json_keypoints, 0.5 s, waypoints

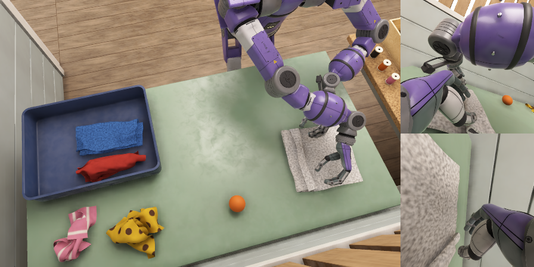R 657 18 57, 24 -79 -56, 95 32 -4, 36, tips 15 21 124, 21 72 125, 4 72 125, -13 72 122. L 469 31 58, 34 -84 -42, -93 -21 -31, 36, tips 15 -21 124, 21 -72 125, 4 -72 126, -12 -72 122. Base. Camera 759 -491 1040, -36 10 -93, 25 97 1
{"right": {"points": [627.4, 112.8, 124.2, 630.2, 8.9, 57.8, 683.3, 26.8, 55.9], "thumb": [15.1, 21.3, 124.3], "index": [20.8, 72.3, 125.2], "middle": [3.9, 72.4, 125.2], "ring": [-12.8, 72.3, 121.7]}, "left": {"points": [428.5, 132.5, 107.8, 442.9, 25.3, 48.9, 494.6, 37.2, 66.4], "thumb": [15.5, -21.4, 124.2], "index": [20.8, -72.2, 125.4], "middle": [3.7, -72.3, 125.6], "ring": [-12.5, -72.1, 122.0]}, "base": [0.0, 0.0, 0.000]}

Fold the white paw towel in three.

{"right": {"points": [639.4, 110.8, 182.1, 632.4, 37.6, 83.3, 686.2, 52.2, 84.4], "thumb": [15.0, 20.8, 124.6], "index": [20.9, 72.4, 125.5], "middle": [4.1, 72.6, 125.1], "ring": [-12.7, 72.4, 121.6]}, "left": {"points": [431.1, 160.7, 156.8, 431.9, 78.1, 65.3, 486.3, 79.9, 81.8], "thumb": [15.4, -21.3, 124.6], "index": [20.8, -71.8, 125.4], "middle": [4.2, -72.7, 125.2], "ring": [-12.5, -72.2, 122.0]}, "base": [0.0, 0.1, 0.000]}
